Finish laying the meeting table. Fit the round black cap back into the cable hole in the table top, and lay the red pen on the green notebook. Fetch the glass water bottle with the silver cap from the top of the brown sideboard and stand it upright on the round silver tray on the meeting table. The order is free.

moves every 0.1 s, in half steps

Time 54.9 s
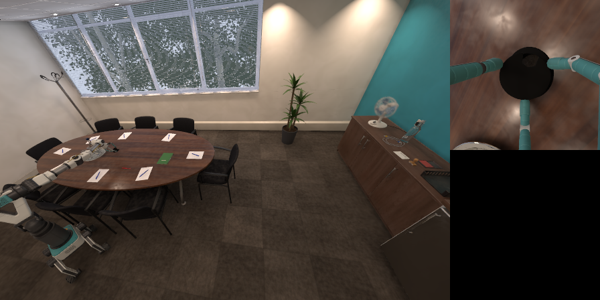C539 R054819680508586551488551415068t500459699i535521699m465520699e055752552

Rt500505500
Rt500504499i494496499m505497499
Rt500502500i497498500m503499500
R501498492t500500499i500499500m499500500
Rt500499500i501501500
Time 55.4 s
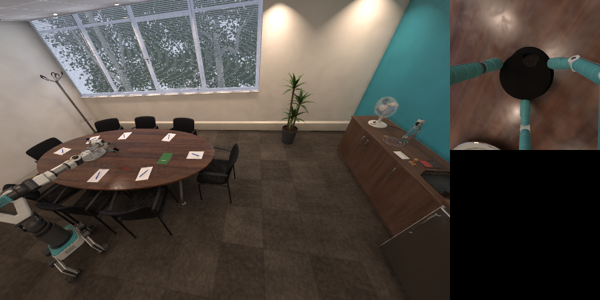C539 R054819680508586551488551415069t500459699i536521700m465521699e055752552

Rt500498500i501501500m498501500
Rt500498501i502501500m498501500
R501494492t500497500i503501500m498502500
R501492492t500494500i505503500m495503500
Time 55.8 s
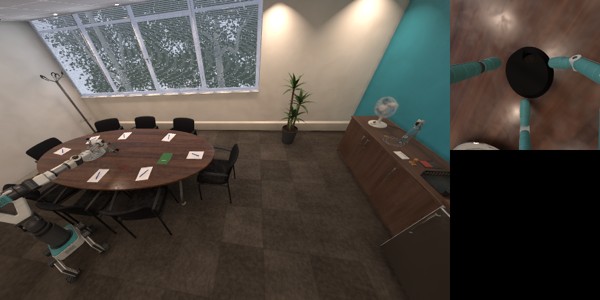C539 R054819680508586551488551415074t500456700i538522700m463522699e055753552

hold
Rt500497500
hold
hold
R499474483497500501500t500506500i495497500m505497500
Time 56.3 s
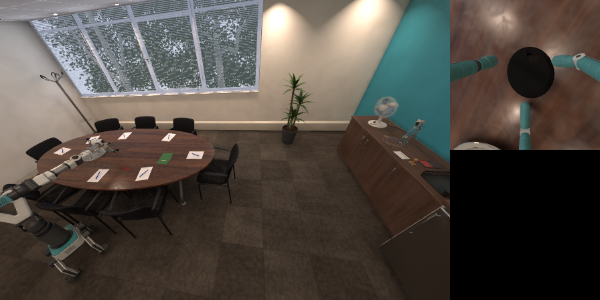C539 R054818680508586551488551415083t500452699i541524699m459524699e055752552

R503450473496500501500t500511500i490494500m510494500
R521430450491502501500t500512500i490494500m510494500
R546422427489502502500t500512500i490494500m510494500
R576438406486502504500t500512500i490494500m510494500
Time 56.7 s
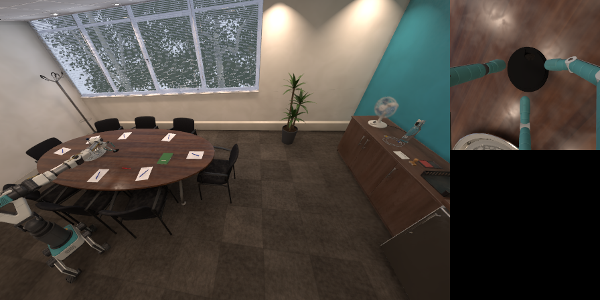C539 R056811675508588548487548413058t500465700i531518700m469518699e061749550

R597458394484502503500t500512500i490494500m510494500
R607474389484502505500t500505499i494496499m506497499e603418440
R611482385482502504500t500517495i479488493m521488493e587414437
R615486385482502504500t500501500i498499500m502499500e577426435
